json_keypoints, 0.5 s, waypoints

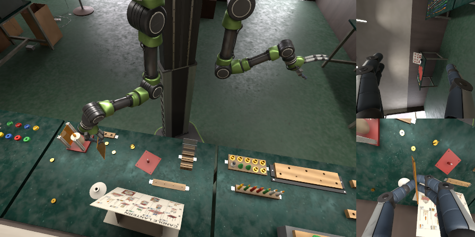R 226 -599 297, 4 6 -100, 20 98 6, 0, tips 0 -7 145, 12 8 146, -12 7 146. L 339 664 512, 49 86 -14, -8 -12 -99, 126, tips 0 75 145, 12 -74 147, -12 -74 147. Base. Camera 818 -401 1176, -53 24 -81, 38 92 3
{"right": {"points": [221.1, -605.7, 416.8, 223.7, -608.6, 296.4, 227.7, -589.0, 297.7], "thumb": [0.0, -6.6, 144.6], "index": [11.5, 7.8, 145.8], "middle": [-11.5, 7.4, 146.4]}, "left": {"points": [280.1, 560.6, 529.1, 333.8, 654.7, 439.7, 344.8, 672.4, 584.3], "thumb": [0.0, 75.2, 145.4], "index": [11.5, -74.1, 146.5], "middle": [-11.5, -74.1, 146.5]}, "base": [0.0, 0.0, 0.000]}

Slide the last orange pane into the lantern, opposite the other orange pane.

{"right": {"points": [32.6, -737.1, 443.3, 33.4, -737.0, 322.9, 43.7, -719.9, 324.7], "thumb": [0.0, 12.9, 133.7], "index": [11.5, -6.9, 138.7], "middle": [-11.5, -8.3, 139.3]}, "left": {"points": [279.7, 559.9, 529.6, 333.4, 654.0, 440.1, 344.3, 671.8, 584.7]}, "base": [0.0, -0.2, 0.000]}
